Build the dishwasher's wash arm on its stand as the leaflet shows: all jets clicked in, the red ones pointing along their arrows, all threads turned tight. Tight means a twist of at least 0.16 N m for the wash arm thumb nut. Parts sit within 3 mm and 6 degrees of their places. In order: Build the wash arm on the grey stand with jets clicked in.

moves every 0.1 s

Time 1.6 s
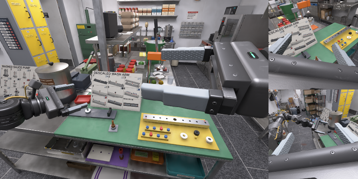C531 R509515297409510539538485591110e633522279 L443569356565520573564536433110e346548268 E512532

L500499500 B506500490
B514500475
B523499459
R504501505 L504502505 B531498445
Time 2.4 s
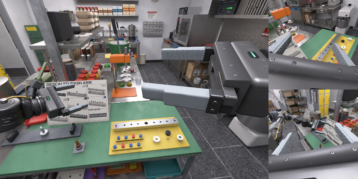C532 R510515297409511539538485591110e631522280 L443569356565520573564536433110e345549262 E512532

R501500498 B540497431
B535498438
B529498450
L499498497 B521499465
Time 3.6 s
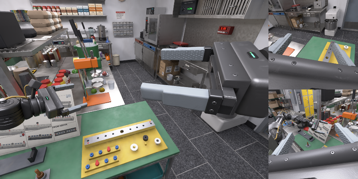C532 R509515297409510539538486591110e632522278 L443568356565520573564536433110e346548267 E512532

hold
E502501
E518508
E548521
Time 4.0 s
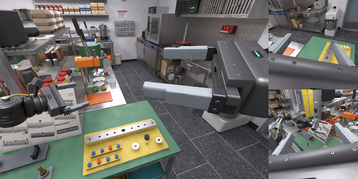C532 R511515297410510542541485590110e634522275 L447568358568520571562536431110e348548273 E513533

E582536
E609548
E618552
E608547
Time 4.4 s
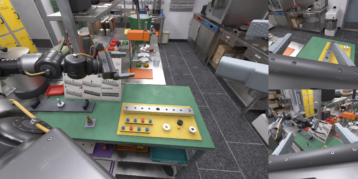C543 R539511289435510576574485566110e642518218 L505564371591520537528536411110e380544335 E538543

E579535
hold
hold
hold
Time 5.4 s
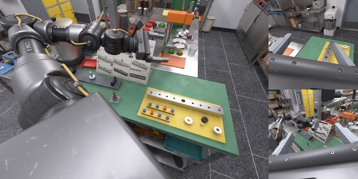C548 R550509281453510588586485548110e636516190 L535563368597521513505535407110e405543360 E550549

L509513491498513503460
L511517489497515504460
L513520488497517504462
L515523486497518505500
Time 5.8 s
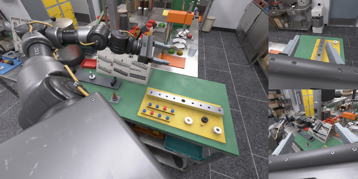C548 R550509281453511588586485548110e636516190 L540571363596526492483532407070e409550363 E550549

L517525484497518506500
L519527482498517508500
L521532479498516509500
L524536476498515510500
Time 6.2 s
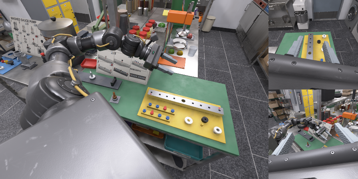C548 R550509281453511588586485548110e636516190 L547581357590534471461527412054e422565369 E550549

L527540474498512511500
L528541473499507512500
L528541473499500512500
L527540474499495511500
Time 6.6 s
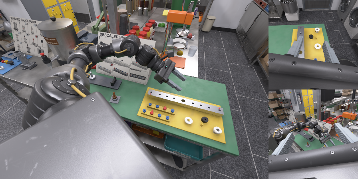C548 R550509281453511588586485548110e635516190 L559599345579547461449516415054e441577373 E550549

L527540474498490511500
L526539475498486510500
L526538476498484510500
L525537477498484510500
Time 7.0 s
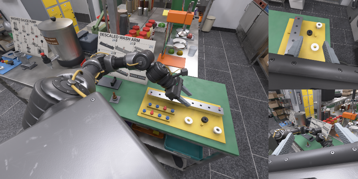C548 R550509281453511588586485548110e636516190 L570615335578558474464507407054e457588371 E550549

L524538478498484509500
L522539481498486508500
L516541485498489506500
L510540490498493504500
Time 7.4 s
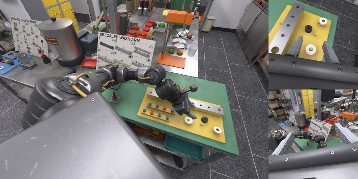C548 R550509281453510588586485548110e635516190 L578631328575565486481501402054e470598366 E550549

L504535495499496502500
L501527499
L499515501
L499506500
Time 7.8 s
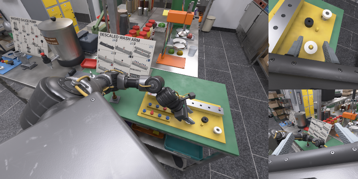C548 R550509281453511588586485548110e636516190 L579640327574565487483500402054e470605361 E550549

L500500500
hold
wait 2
L500507500
L501515500
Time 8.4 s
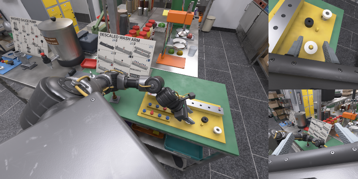C548 R550509281453510588586485548110e636516190 L579641327575565487483500402054e469606361 E550549

L501519500
L501516500
L500510500
hold
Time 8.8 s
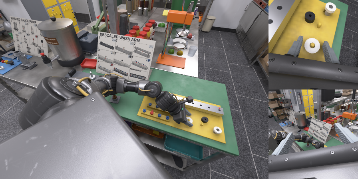C548 R550509281453510588586485548110e636516190 L579648327574566487483500402054e468609358 E550549

L499500500
hold
hold
L500500500500500500460
L500500500500500500460
L500500500500500500460
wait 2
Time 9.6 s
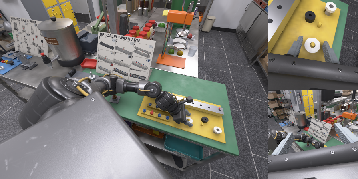C548 R550509281453510588586485548110e636516190 L579648327574565487483500402054e468609358 E550549

hold
hold
L500500500500500500460
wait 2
L500495500
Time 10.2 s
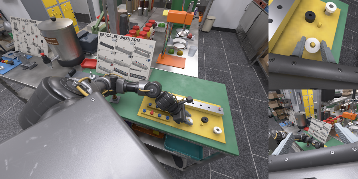C548 R550509281453510588586485548110e636516190 L579648327574565487483500402040e468609358 E550549

L499486501500500501500
L490479509500497503500
L476479521501492507500
L463482532501487511500
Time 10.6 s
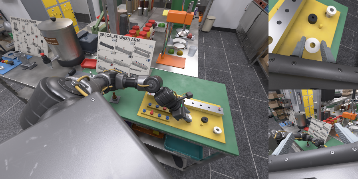C548 R550509281453510588586485548110e635516190 L575641331572569491487500401040e467603362 E550549

L456485538501484514500
L453488541500483515500
L453490542499484515500e489459521
L453490541498484514500e485452521
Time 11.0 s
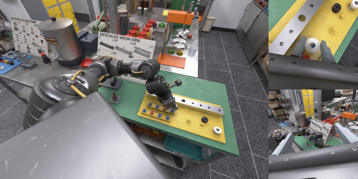C548 R550509281453510588586485548110e636516190 L557636347559581505510500400040e462589371 E550549

L452490540498483513500e482447519
L450490540498483513500e478446516
L449491538497484511500e472450510
L448491536497483509500e467457505
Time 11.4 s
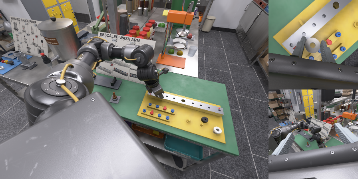C548 R550509281453510588586485548110e636516190 L537632362542589514532500405040e453568377 E550549

L447492533497483508500e463469500
L447492532497483506500e458479495
L446493531497484504500
L446493529498484503500
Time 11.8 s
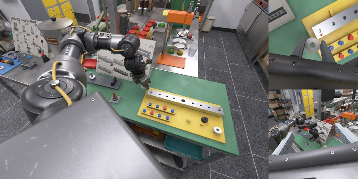C548 R550509281453510588586485548110e636516190 L516629376531593519553500415040e436558376 E550549

L445494527500483501500
L445494525501483500500
L444495523502484498500
L443496521503484497500
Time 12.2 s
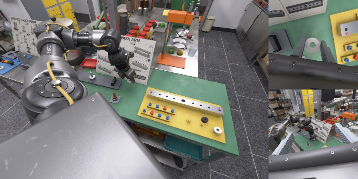C548 R550509281453510588586485548110e636516190 L494627386526593526571500430040e416553367 E550549

L443496520505484496500
L442496517507484495500
L441497515509484494500
L441497513511484494500
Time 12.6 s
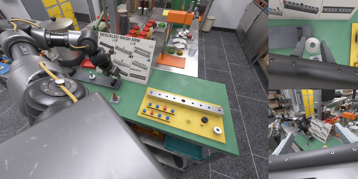C548 R550509281453510588586485548110e636516190 L470625393524589540585500448040e396544352 E550549

L440498512512484494500e461480452
L440498511513484495500e466486453
L439498511513484495500e470491453
L439499511513484496500e475498457
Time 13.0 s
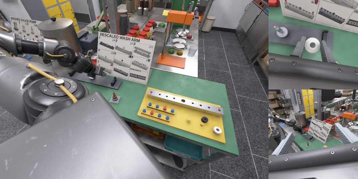C548 R550509281453510588586485548110e636516190 L449625398520580557594501466040e383537334 E550549

L439500511513484496500
L448501509512486497500
L459505506510489499500
L476506504506493500500
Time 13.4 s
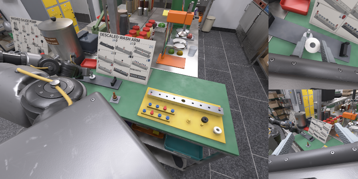C548 R550509281453510588586485548110e636516190 L425625402509567573599500487040e376539321 E550549

L490504502
hold
hold
hold
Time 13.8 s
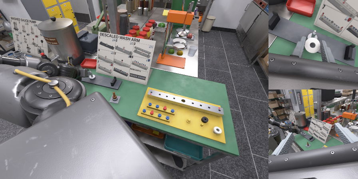C548 R550509281453511588586485548110e636516190 L422627402507566575600501490040e375541319 E550549

hold
hold
L502500512
L504501523
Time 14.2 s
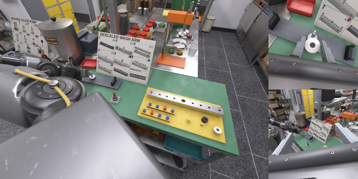C548 R550509281453510588586485548110e636516190 L422626404507566575599501490040e375541321 E550549

L506502531
L505504532e510507522
L503509523500500500500e508511518
L501513511
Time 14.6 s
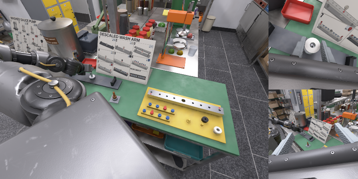C548 R550509281453511588586485548110e636516190 L424628415507566575599500490040e379543329 E550549

L500516502
L500518499
L500519499
L500520500
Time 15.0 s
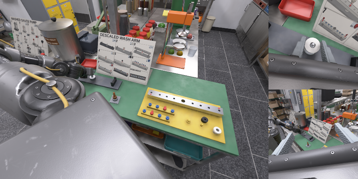C548 R550510281453510588586485548110e636516190 L424636416507566575599500490040e382546334 E550549

L500521500
L500519500
L500513500
hold
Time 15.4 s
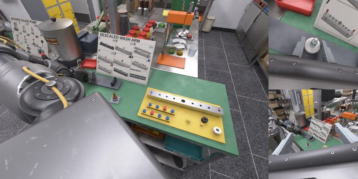C548 R550510281453511588586485548110e636516190 L424644416507566575599500490040e385549338 E550549

hold
hold
L500500499500500500518
hold
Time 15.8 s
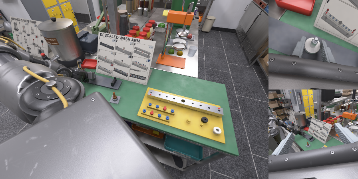C548 R550510281453510588586485548110e636516190 L424644416507566575599500490040e385549339 E550549

hold
hold
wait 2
L500494500e495500494
L500485500
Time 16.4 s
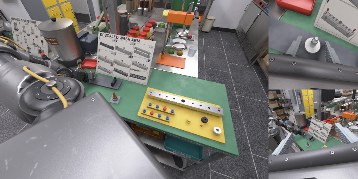C548 R550510281453511588586485548110e636516190 L424643416507566575599500490058e384549338 E550549

L501471500
L504458498500501500500
L514454495499503500500
L530460489497507500500e495487489
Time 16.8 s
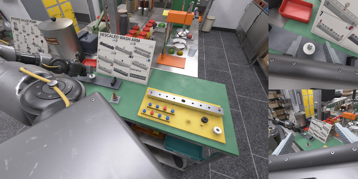C548 R550509281453510588586485548110e636516190 L426628415509566575599500488058e380543330 E550549

L545473485495510501500e502492502
L554487482494512501500e509497516
L559497480493513502500e514502524
L560501479493513502500
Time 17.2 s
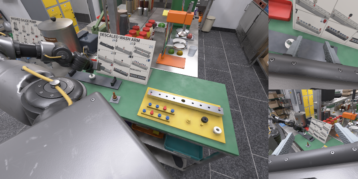C548 R550509281453510588586485548110e636516190 L446621408519572567596500473058e382541334 E550549

L560501478493513502500
L559501478494514502500
L559502478494515502500
L559502478494515503500
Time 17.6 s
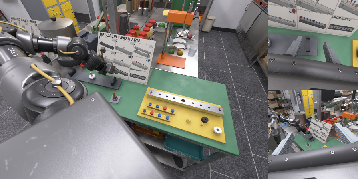C548 R550509281453510588586485548110e636516190 L470621399528578556589500455058e392544348 E550549

L559503478494516503500
L559504478494517504500
L558504478495517504500
L559504478495518504500
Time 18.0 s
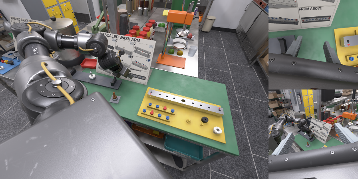C548 R550509281453511588586485548110e636516190 L494623390536583543576500435058e409550363 E550549

L558505478495518504500
L558505477495520505500e555509528
L556506478496520505500
L557506478497521505500
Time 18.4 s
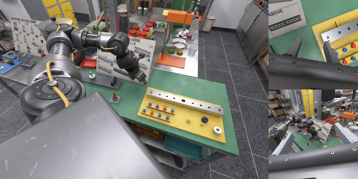C548 R550509281453511588586485548110e636516190 L514624382539587529559500419058e430555374 E550549

L556509476497523506500
L556509477498524506500
L556509477498524506500
L555509477498524505500
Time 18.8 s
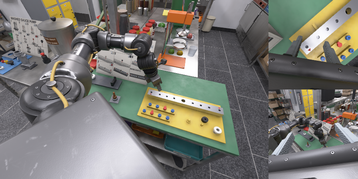C548 R550509281453511588586485548110e636516190 L540629372538592511527500404058e455559379 E550549

L554510477499525506500
L554510478500526506500
L555510478500526506500
L553511478500525506500e566497486
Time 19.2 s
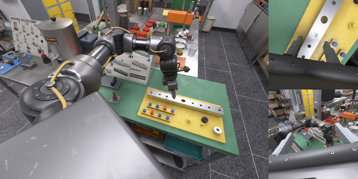C548 R550509281453511588586485548110e636516190 L559632364532595498495500400058e482561377 E550549

L546511481501521505500
L535511486502516503500
L519510492501510502500
L508505497
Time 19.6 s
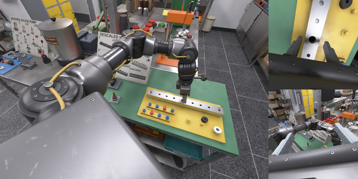C548 R550509281453510588586485548110e635516190 L576637357524597491467500406058e500560371 E550549

hold
hold
hold
L500506500
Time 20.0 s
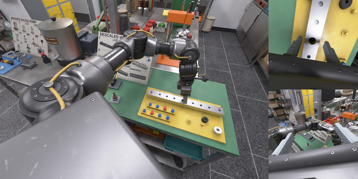C548 R550509281453511588586485548110e636516190 L577638357524597491466500406058e502560371 E550549

L501513500
L500518500
L500518500
L499517500
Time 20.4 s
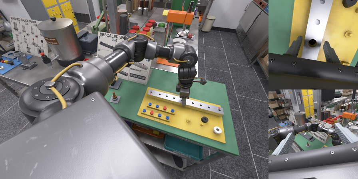C548 R550509281453510588586485548110e636516190 L577644357524597491466500406058e502564370 E550549

L500515500
L500509499
hold
hold
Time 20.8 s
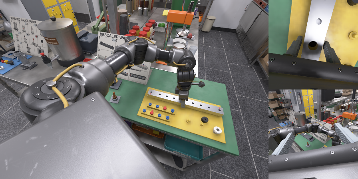C548 R550509281453510588586485548110e636516190 L577648357524597491467500406058e502566370 E550549

hold
L499500500500500500460
L500500500500500500460
L500500500500500500460
L500500500500500500460
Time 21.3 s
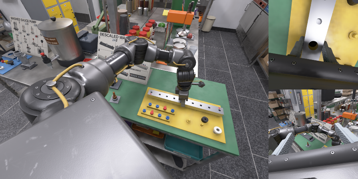C548 R550509281453510588586485548110e636516190 L577648357524597491467500406046e502566370 E550549

L500500500500500500490
L500500500500500500490
L499495500500500500490
L499486501
L491478507
L477475515
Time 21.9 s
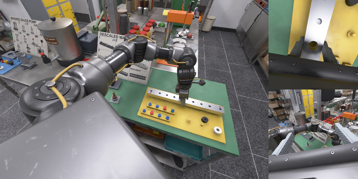C548 R550509281453511588586486548110e635516190 L576644357524597491466500406046e500564370 E550549

L462477523
L454480529
L451483531
L451485531500499500500
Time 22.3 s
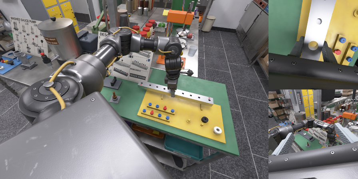C548 R550509281453511588586485548110e636516190 L559636368524597491466500406046e483559377 E550549

L453485530
L452485529
L451486528
L450487528
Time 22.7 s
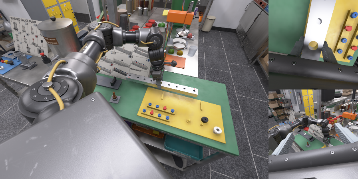C548 R550509281453510588586485548110e635516190 L542632379525597491467500406046e463555379 E550549

L449488528
L450488526500499500500
L449488525
L448489523
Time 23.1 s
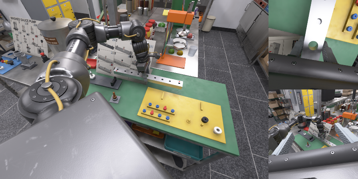C548 R550509281453511588586485548110e636516189 L519627391525596491467500406046e446553378 E550549

L446490522
L446491521500498501500
L446492519
L445493518
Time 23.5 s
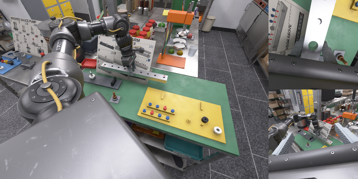C548 R550509281453511588586485548110e636516190 L498624400524597491468500405046e430551374 E550549

L445493515
L444494514
L443496512
L443497510
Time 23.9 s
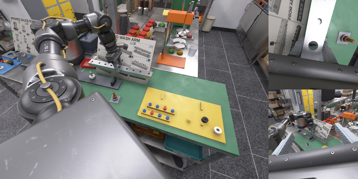C548 R550509281453511588586485548110e636516190 L475622406524597491468500405046e417549368 E550549

L443498509501498500500
L443498508
L452498506
L469498504
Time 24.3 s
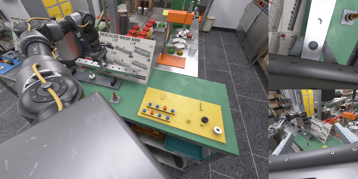C548 R550509281453511588586485548110e636516190 L453622410525596492469500405046e408549362 E550549

L482498502
L487498502
L487497501
L487497501
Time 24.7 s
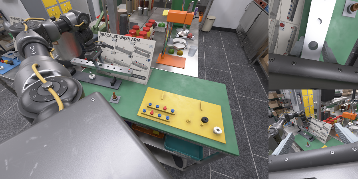C548 R550509281453511588586485548110e635516190 L446622411525597492470500405046e406548361 E550549

L486497501e497497498
L485498502e498497499
L486498502e499497499
L488499501e498498499
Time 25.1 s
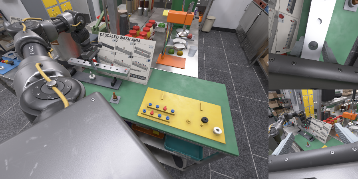C548 R550510281453511588586485548110e636516190 L440623412525597492470500405046e405548360 E550549

L489499501e498499499
Re500501500 L489499501e499497499
L488500500e499497498
Re500501500 L487500500500499501500e499494499
